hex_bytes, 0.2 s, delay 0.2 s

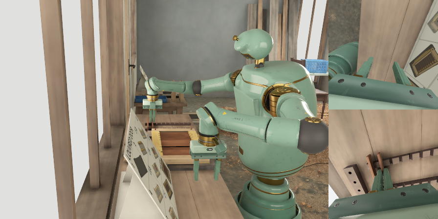R -59 513 1615, 0 100 0, 100 0 7, 5. L 149 469 868, 0 100 0, -100 0 -7, 56. Base. Camera 553, 1 27 96, 100 -2 0

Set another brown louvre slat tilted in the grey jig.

7CA8156F47D27F6848FFE8008008008008008007E0800800800
